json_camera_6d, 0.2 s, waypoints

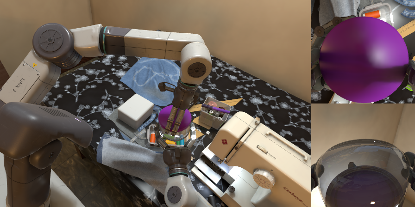R 69 87 718, -1 -79 61, -100 5 5, 107, tips 0 -63 146, 12 60 147, -12 61 147. L 71 47 686, -14 66 74, 34 -67 66, 110, tips 0 65 146, 12 -63 147, -12 -62 147. Camera 770, 10 -68 -73
{"right": {"position": [0.069, 0.087, 0.718], "rotation": [0.073, 0.610, 0.789, -0.997, 0.054, 0.051], "gripper": 0.107, "thumb": [0.000, -0.063, 0.146], "index": [0.012, 0.060, 0.147], "middle": [-0.012, 0.061, 0.147]}, "left": {"position": [0.071, 0.047, 0.686], "rotation": [-0.931, -0.342, 0.130, 0.338, -0.667, 0.665], "gripper": 0.110, "thumb": [0.000, 0.065, 0.146], "index": [0.012, -0.063, 0.147], "middle": [-0.012, -0.062, 0.147]}}

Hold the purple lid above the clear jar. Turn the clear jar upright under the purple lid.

{"right": {"position": [0.070, 0.087, 0.718], "rotation": [0.069, 0.610, 0.789, -0.998, 0.052, 0.047], "gripper": 0.092, "thumb": [0.000, -0.040, 0.148], "index": [0.012, 0.040, 0.148], "middle": [-0.012, 0.039, 0.148]}, "left": {"position": [0.069, 0.049, 0.687], "rotation": [-0.730, -0.582, 0.357, 0.677, -0.544, 0.496], "gripper": 0.095, "thumb": [0.000, 0.040, 0.148], "index": [0.012, -0.038, 0.149], "middle": [-0.012, -0.041, 0.149]}}
